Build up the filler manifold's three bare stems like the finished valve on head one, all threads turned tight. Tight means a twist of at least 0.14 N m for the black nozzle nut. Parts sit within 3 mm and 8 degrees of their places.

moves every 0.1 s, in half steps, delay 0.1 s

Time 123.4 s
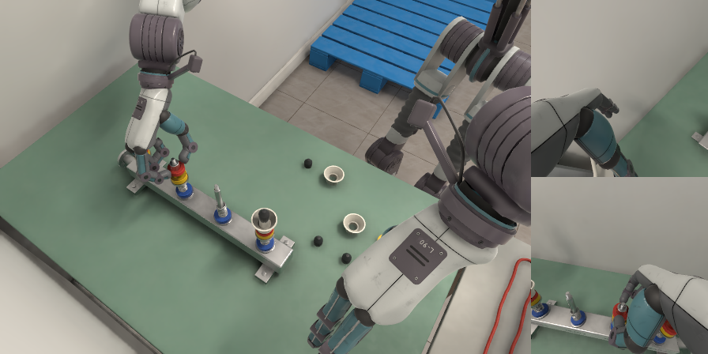C556 R451662363534592479434508425016t525532634i526581636m509556581e465573502 L528617284500600501575499566119t521513652i530370654m506370654e648618295

R500520500t500501499i500498499m500500501
R500512500t501500500i500501500m500501500
R500506500t500499500m500501499
Ri500501500
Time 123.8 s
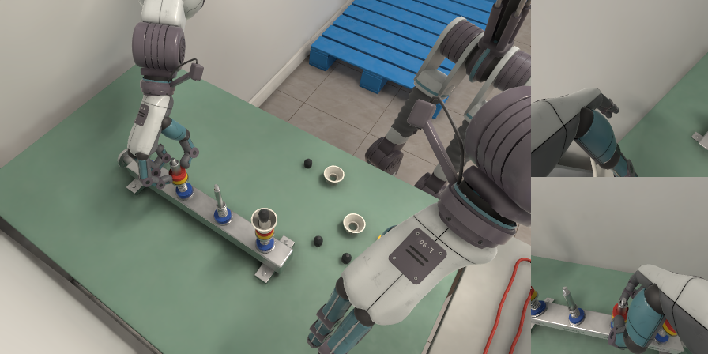C556 R451666362534592479434507425016t525532634i526582636m509556581e465575501 L528617284500600501575499566119t521513652i530370654m506370654e648618295

Rt500498500i500501500
Rt500498500i500502500
Rt500493502i499507500m500499501
Rt499491501i498509500m500499506
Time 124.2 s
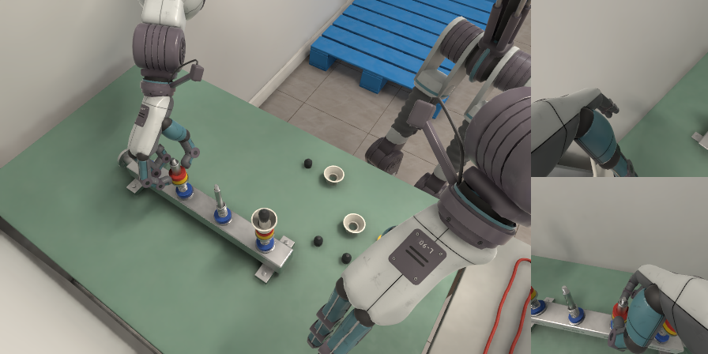C556 R451666363534592479434508425020t525530634i526584636m509556580e465575501 L528618284500600501575499566119t521513652i530370654m506370654e648618295

Rt500494500m500498509
Rt499499498i499503499m500499509
Rm500500506
R499488502
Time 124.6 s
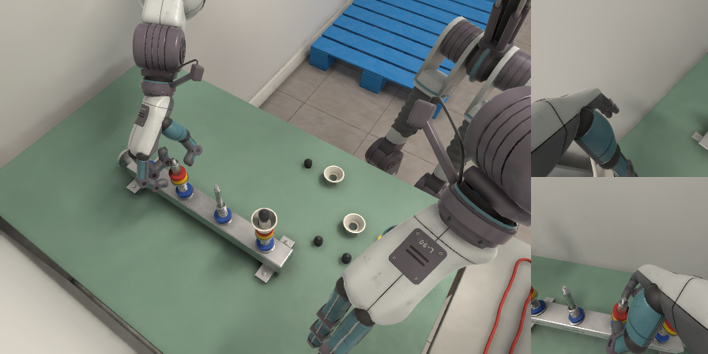C556 R451666362534592479434507425029t524523634i524592635m509554590e465575501 L528617284500600501575499566119t521513652i530370654m506370654e648618295

R496470505t500501500m500500502
R500450508
R505438512t501500500
R521436513t500503500i500496500e503470526
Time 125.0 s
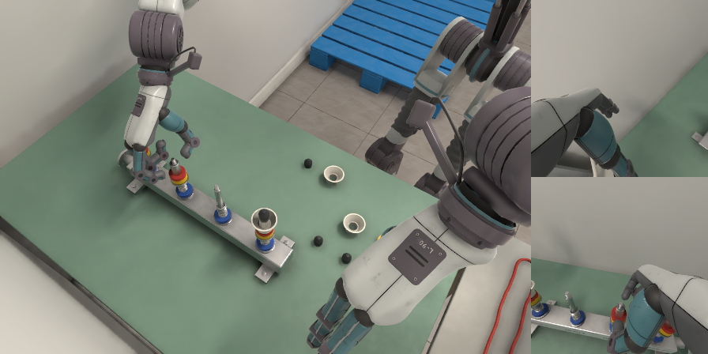C556 R451659364534592479434507425028t524524633i524592635m509554593e465573503 L528617284500600501575499566119t521513652i530370654m506370654e648618295

R541444510t500504500i501495500e503472524
R559460505498500499500t500505500e505482520
R569476499t500504500i500496500
R582492497t500499500i500499500
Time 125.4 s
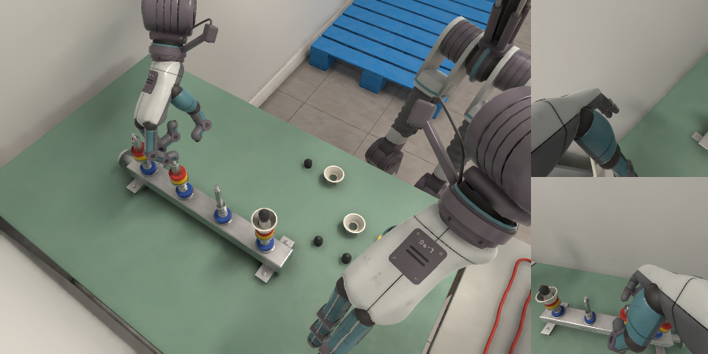C556 R458649366534591478434507425023t524528633i525588635m509554593e466568509 L528617284500600501575499566119t521513652i530370654m506370654e648617295

R595508495498498499500t500500499i500498499m500500499
R604518493t500499500i500499500m500501500
R607526492498500499500e498524487
R607528492496500499500t500502500i500497500m500500499e497528480
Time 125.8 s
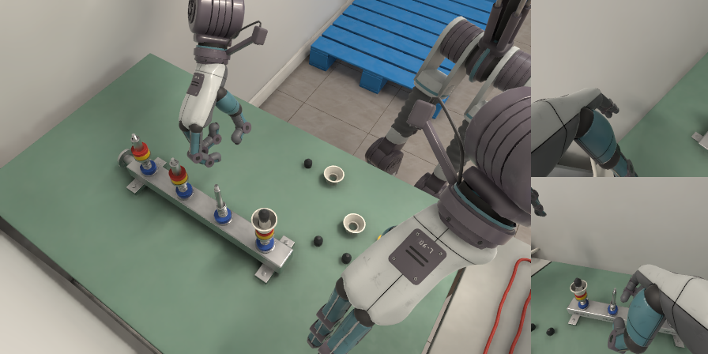C556 R481650365534591477434506425021t524529633i525585635m509555592e466570509 L528618284500600501575499566119t521513652i530370654m506370654e648617296

R607532492t500501500i500500501m500500501
R605532491499500498500t500501500i500499500m500499500
R605532489496500499500t500501500i500502500m500500501
R605534491e501550461
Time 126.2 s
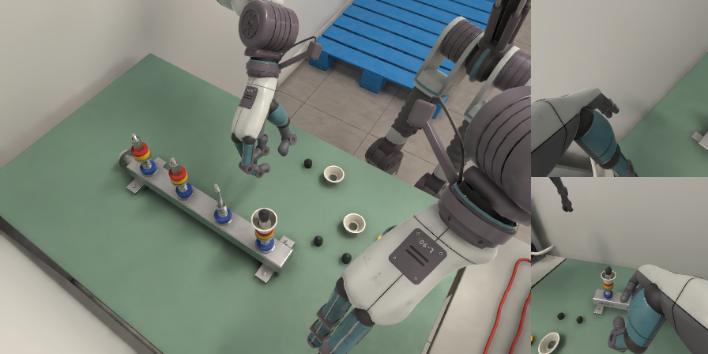C556 R504656363534591475434505425019t524530633i525584635m509554593e466578504 L528617284500600501575499566119t521513652i530370654m506370654e648618295

R607534492498500499500e503550455
R607532492498500499500e506554450
R607534492496500499500e509562446
R607536492e511566443
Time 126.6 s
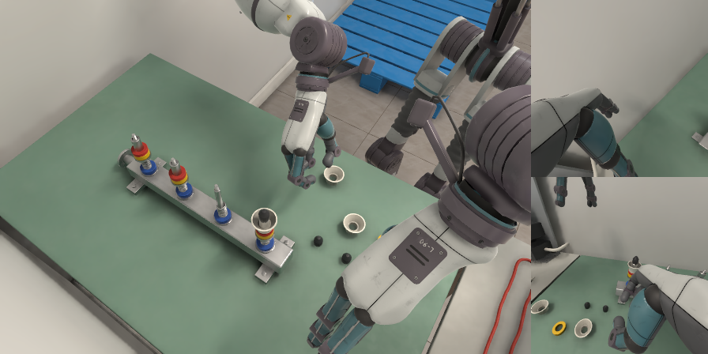C556 R527663361534590473434503425019t524531633i525586635m509555593e467590494 L528617284500600501575499566119t521513652i530370654m506370654e648617296

R607534490496498499500e516568438
R605530489e521568435
R607534492498500499500e528572433
R607534492e533574430
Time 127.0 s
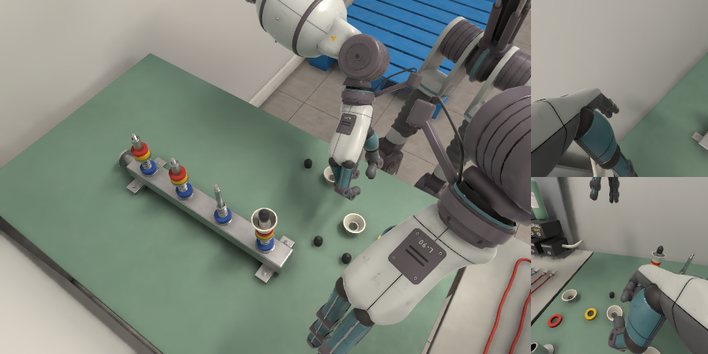C556 R550670359535589471434502425019t524531633i525586635m509555593e470604481 L528617284500600501575499566119t521513652i530370654m506370654e648617295

R607532492498500501500e539574430
R605532491e543576431
R601530490498500499500e549572433
R583528493498500499500e543558446
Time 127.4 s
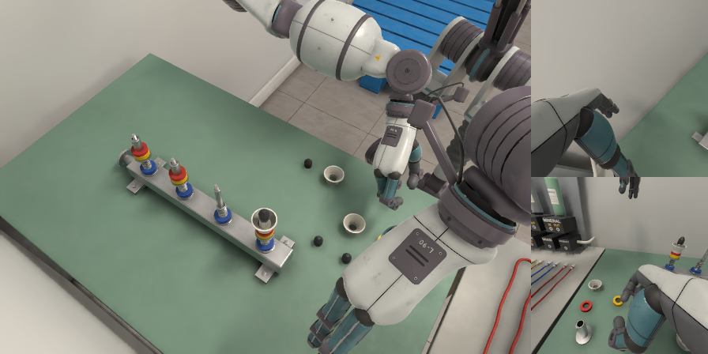C556 R573677357535589470434501425019t524531633i525586635m509555593e479620466 L528618284500600501575499566119t521513652i530370654m506370654e648617295

R560518495e534540462
R534510497e521522479
R515504500e509508492
Re500502500
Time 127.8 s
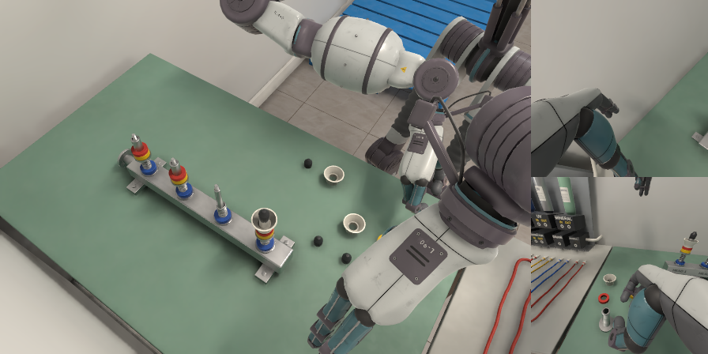C556 R584680356535589469434500425019t524531633i525586635m509555593e486630457 L528617284500600501575499566119t521513652i530370654m506370654e648617295

hold
hold
R504500493
R514504487
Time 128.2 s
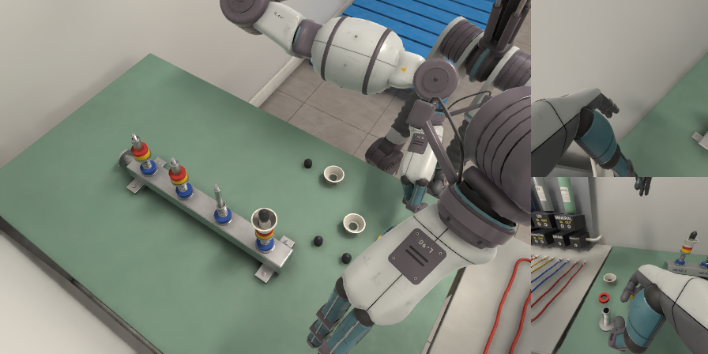C556 R584681356535589469434500425019t524531633i525586635m509555593e486630457 L528617284500600501575499566119t521513652i530370654m506370654e648617295

R523512480t500504500i500497500e519514472
R529524473t500505500i500495500e525520466
R524538476e523524478
R514548487i501495500e520524495
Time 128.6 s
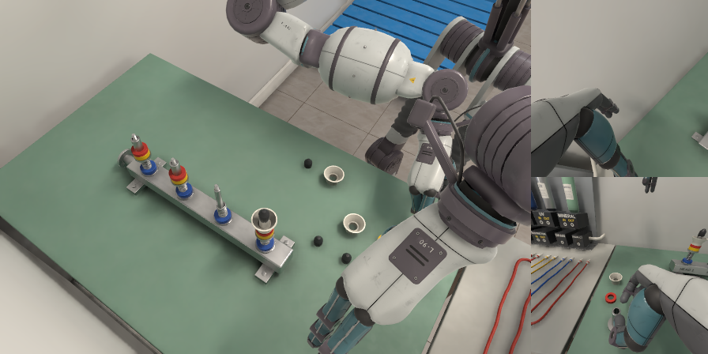C556 R589684351535589470434500425013t524535633i526582635m509555593e490633452 L528618284500600501575499566119t521513652i530370654m506370654e648617295

R505546497i501495500e513518506
R499538502t500496500i501495500e508514509
R500524500i500495500e504510507
R500510500i500496500e503504503
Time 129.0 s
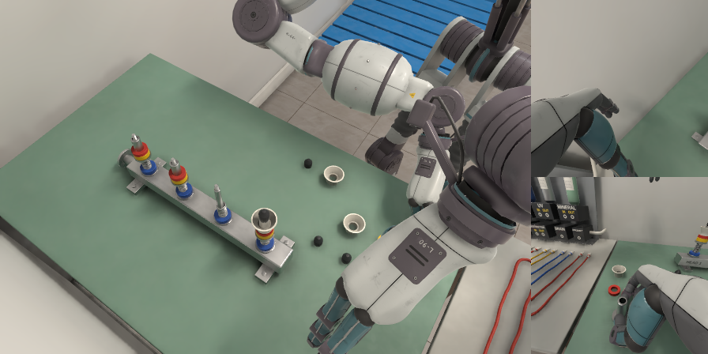C556 R590693351535589470434500425010t524535633i527577635m509555593e493637451 L528617284500600501575499566119t521513652i530370654m506370654e648617295

Ri500496500
Ri501495500
hold
R500500500i501495500
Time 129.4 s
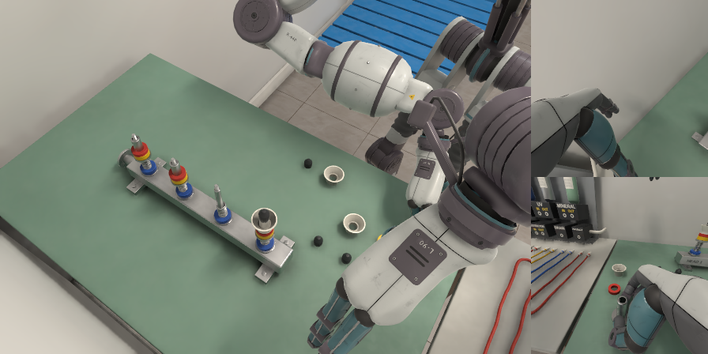C556 R590694351535589469434500425011t524532633i527572635m509555593e494637452 L528618284500600501575499566119t521513652i530370654m506370654e648617295

Ri500495500
Ri499500500
Rt500504499i500499498m500500498
Rt500507498i501497497m500499496
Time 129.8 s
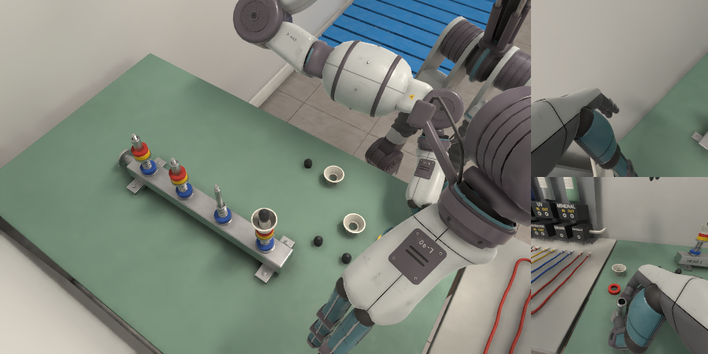C556 R590694351535589469434500425010t524531633i527568636m509555593e494637452 L528617284500600501575499566119t521513652i530370654m506370654e648617295

Rt500507498i501495497
R494490500i501494497m500500496
R485476500t500504498i501492496m500500496
R466460501i502492496m500500496e472468511
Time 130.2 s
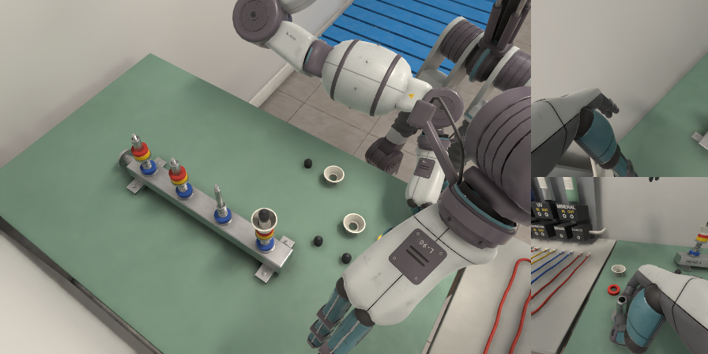C556 R589693351535589469434500425005t525536633i527570636m509554588e493637452 L528617284500600501575499566119t521513652i530370654m506370654e648617295

R441450502m500500496e456450523
R418446501e446436536
R408448500m500500496e445432546
R404450501e447428553
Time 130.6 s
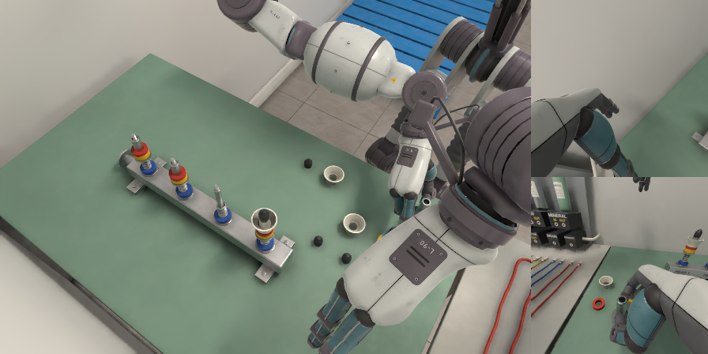C556 R578684351535589469434500425005t525537633i528570636m509554584e485628457 L528617284500600501575499566119t521513652i530370654m506370654e648617295

R403454503m500500497e452428557
R401454502m500501498e458430559
R402456500e462432558
R402458500e467432557
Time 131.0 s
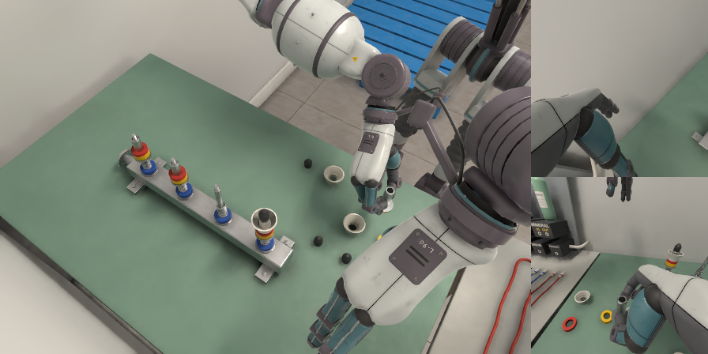C556 R557674351535589469434500425005t525537633i528570636m509554580e474613469 L528617284500600501575499566119t521513652i530370654m506370654e648617295

R399458502e473432557
R399460502e477434556
R399460502e480436553
R401460502e485440550
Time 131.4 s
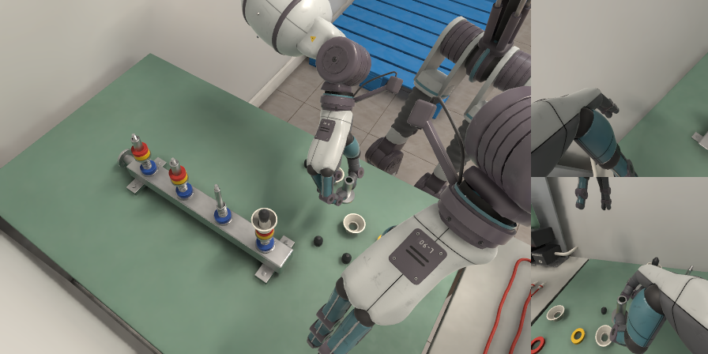C556 R533664351535589469434500425005t525537633i528570636m509555580e468598481 L528617284500600501575499566119t521513652i530370654m506370654e648617295

R401458502e488442547
R402458500e491442543
R399462502e493446538
R399462502e494446534
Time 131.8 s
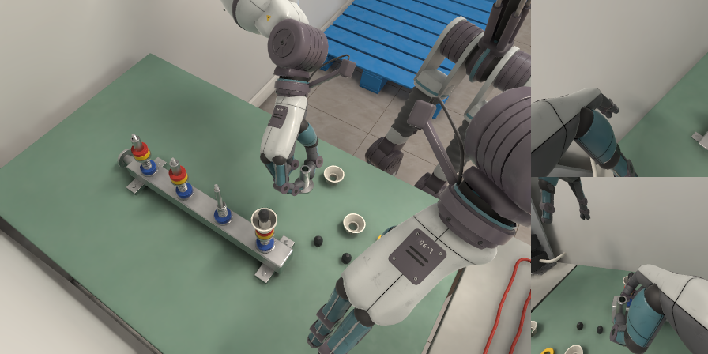C556 R512655351535588469434500425005t525537633i528570636m509555580e466585491 L528617284500600501575499566119t521513652i530370654m506370654e648617296

R399464502
R398464501
R397470503
R399480502e500466515
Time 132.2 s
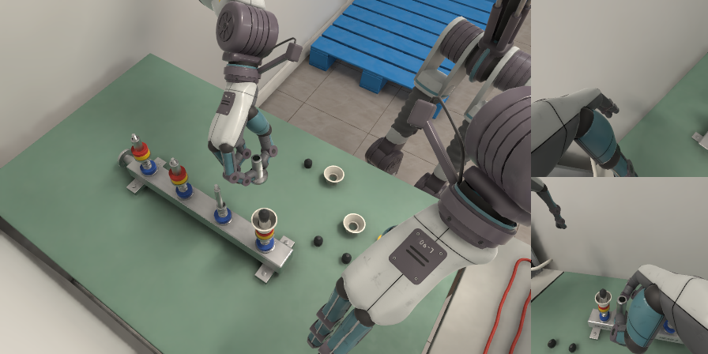C556 R490648352535588469434500425005t524537633i528570636m509555580e465575498 L528617284500600501575499566119t521513652i530370654m506370654e648617295

R402486500e500468508
R416494501
R441504502
R466506501
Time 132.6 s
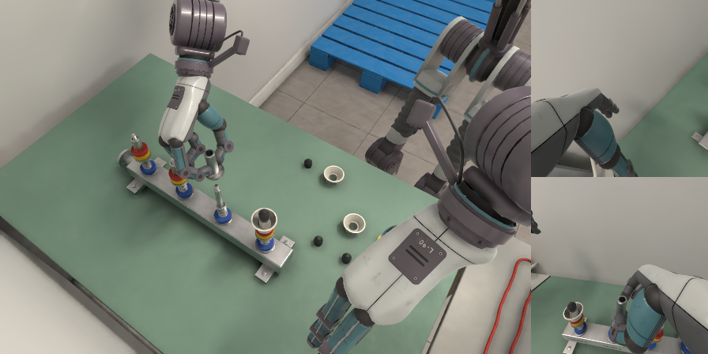C556 R471646352535588469434500425005t524537633i528570636m509555580e465569500 L528618284500600501575499566119t521513652i530370654m506370654e648617296

hold
hold
R502500501
hold
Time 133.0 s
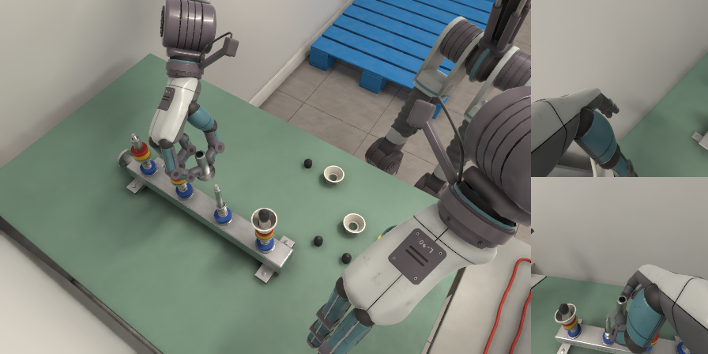C556 R468646352535588469434500425005t524537633i528570636m509555580e465569500 L528617284500600501575499566119t521513652i530370654m506370654e648617295

hold
R509502490
R521506479
R526510474
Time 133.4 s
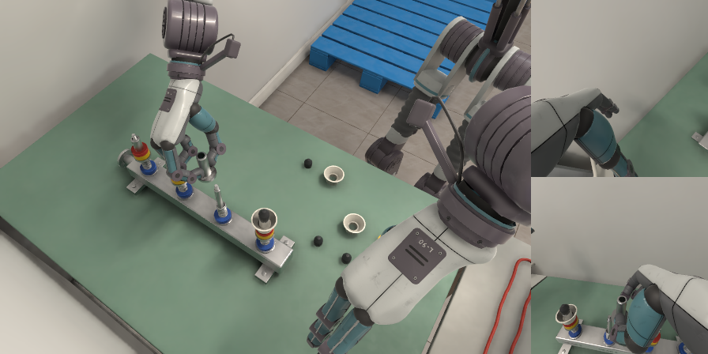C556 R469647350535588469434500425005t524537633i528570636m509555580e465569499 L528617284500600501575499566119t521513652i530370654m506370654e648617295

R521512477
R512514487e498504485
R502520499
R499522502
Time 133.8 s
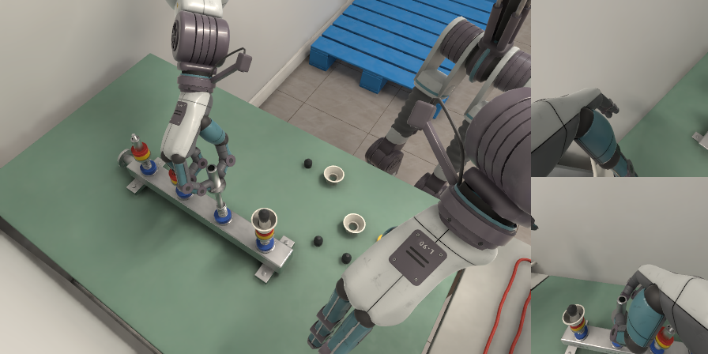C556 R473650346535589469434500425005t524537633i528570636m509555580e464571494 L528618284500600501575499566119t521513652i530370654m506370654e648617295

R499524502
R500528500
R501534498
R500546500
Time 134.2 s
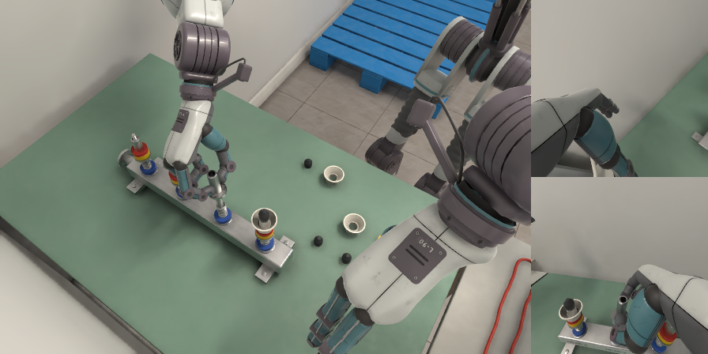C556 R473656347535589469434500425005t524537633i528570636m509555580e464574494 L528617284500600501575499566119t521513652i530370654m506370654e648617295

R500554500e501526490
R498548499
R498534499t500502500i500493497m500501499
R498518499t500501500i500498499m500500499
